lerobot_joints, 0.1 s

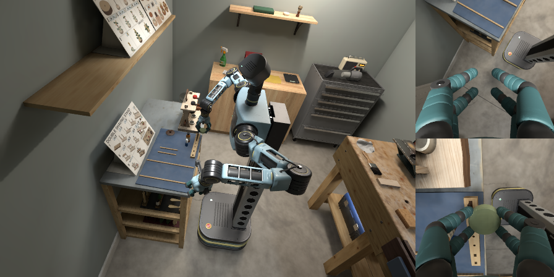R joints 60 82 -98 133 -121 67 60, 292 -282 93, 0 0 -100, -100 3 0, 34, tips 20 -25 130, 19 26 131, -19 26 131, -19 -26 131. L joints 74 135 -68 133 -59 75 -154, 263 420 340, 24 -26 -93, -87 -48 -9, 21, tips 19 18 131, 19 -19 131, -19 -19 131, -19 18 131. Torso joints 815. Base. Camera 240 979 1155, 0 -74 -67, -99 -10 11
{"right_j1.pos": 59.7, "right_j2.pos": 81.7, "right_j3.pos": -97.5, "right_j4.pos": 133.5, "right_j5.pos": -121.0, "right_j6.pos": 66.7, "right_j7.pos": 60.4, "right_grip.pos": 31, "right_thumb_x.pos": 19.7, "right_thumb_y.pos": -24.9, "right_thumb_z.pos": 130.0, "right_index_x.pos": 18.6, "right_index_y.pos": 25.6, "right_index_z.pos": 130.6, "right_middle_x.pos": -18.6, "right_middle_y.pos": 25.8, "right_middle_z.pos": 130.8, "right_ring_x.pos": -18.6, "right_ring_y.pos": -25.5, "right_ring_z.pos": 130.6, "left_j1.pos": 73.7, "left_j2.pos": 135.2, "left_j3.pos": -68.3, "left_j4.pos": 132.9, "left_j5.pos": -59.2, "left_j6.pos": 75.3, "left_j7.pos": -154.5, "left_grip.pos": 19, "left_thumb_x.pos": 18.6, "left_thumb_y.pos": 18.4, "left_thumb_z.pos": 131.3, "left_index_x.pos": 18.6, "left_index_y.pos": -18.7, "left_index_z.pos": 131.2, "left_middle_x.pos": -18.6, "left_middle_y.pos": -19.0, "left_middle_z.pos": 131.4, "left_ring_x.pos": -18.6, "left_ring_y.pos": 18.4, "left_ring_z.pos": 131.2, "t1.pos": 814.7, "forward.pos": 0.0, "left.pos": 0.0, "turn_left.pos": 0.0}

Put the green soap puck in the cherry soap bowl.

{"right_j1.pos": 60.4, "right_j2.pos": 87.2, "right_j3.pos": -96.3, "right_j4.pos": 133.7, "right_j5.pos": -117.6, "right_j6.pos": 65.7, "right_j7.pos": 58.4, "right_grip.pos": 17, "right_thumb_x.pos": 17.7, "right_thumb_y.pos": -6.9, "right_thumb_z.pos": 125.0, "right_index_x.pos": 20.6, "right_index_y.pos": -3.4, "right_index_z.pos": 118.6, "right_middle_x.pos": -16.6, "right_middle_y.pos": -4.2, "right_middle_z.pos": 117.8, "right_ring_x.pos": -16.6, "right_ring_y.pos": 3.5, "right_ring_z.pos": 118.6, "left_j1.pos": 73.7, "left_j2.pos": 135.2, "left_j3.pos": -68.3, "left_j4.pos": 132.9, "left_j5.pos": -59.2, "left_j6.pos": 75.4, "left_j7.pos": -154.5, "left_grip.pos": 19, "left_thumb_x.pos": 18.6, "left_thumb_y.pos": 18.8, "left_thumb_z.pos": 131.6, "left_index_x.pos": 18.6, "left_index_y.pos": -18.7, "left_index_z.pos": 131.5, "left_middle_x.pos": -18.6, "left_middle_y.pos": -19.0, "left_middle_z.pos": 131.3, "left_ring_x.pos": -18.6, "left_ring_y.pos": 18.2, "left_ring_z.pos": 131.1, "t1.pos": 814.8, "forward.pos": 0.0, "left.pos": 0.0, "turn_left.pos": 0.0}
